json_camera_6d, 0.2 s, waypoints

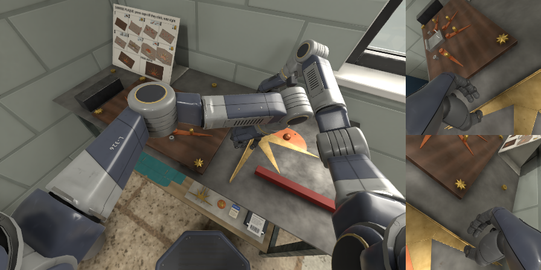R 271 -130 706, 20 67 72, -85 -25 47, 22, tips 15 28 124, 24 65 125, 7 65 126, -10 40 66, -22 39 60. L 153 34 581, 20 66 72, 84 26 -47, 22, tips 15 -28 124, 24 -65 125, 6 -65 125, -10 -40 66, -21 -40 59. Base. Head 0 53. Camera 542, 0 -60 -80
{"right": {"position": [0.271, -0.130, 0.706], "rotation": [-0.492, 0.703, -0.513, -0.846, -0.248, 0.471], "gripper": 0.022, "thumb": [0.015, 0.028, 0.124], "index": [0.024, 0.065, 0.125], "middle": [0.007, 0.065, 0.126], "ring": [-0.010, 0.040, 0.066], "little": [-0.022, 0.039, 0.060]}, "left": {"position": [0.153, 0.034, 0.581], "rotation": [0.499, -0.705, 0.504, 0.843, 0.260, -0.471], "gripper": 0.022, "thumb": [0.015, -0.028, 0.124], "index": [0.024, -0.065, 0.125], "middle": [0.006, -0.065, 0.125], "ring": [-0.010, -0.040, 0.066], "little": [-0.021, -0.040, 0.059]}, "base": [0.000, 0.000, 0.000], "head": [0.001, 0.920]}

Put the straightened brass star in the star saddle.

{"right": {"position": [0.271, -0.132, 0.703], "rotation": [-0.491, 0.703, -0.515, -0.847, -0.247, 0.471], "gripper": 0.023, "thumb": [0.015, 0.027, 0.124], "index": [0.024, 0.065, 0.125], "middle": [0.007, 0.065, 0.126], "ring": [-0.010, 0.040, 0.065], "little": [-0.021, 0.039, 0.060]}, "left": {"position": [0.153, 0.031, 0.578], "rotation": [0.499, -0.704, 0.505, 0.843, 0.260, -0.471], "gripper": 0.023, "thumb": [0.014, -0.029, 0.124], "index": [0.024, -0.065, 0.125], "middle": [0.006, -0.065, 0.125], "ring": [-0.010, -0.040, 0.066], "little": [-0.022, -0.040, 0.058]}, "base": [0.000, 0.000, 0.001], "head": [0.001, 0.920]}
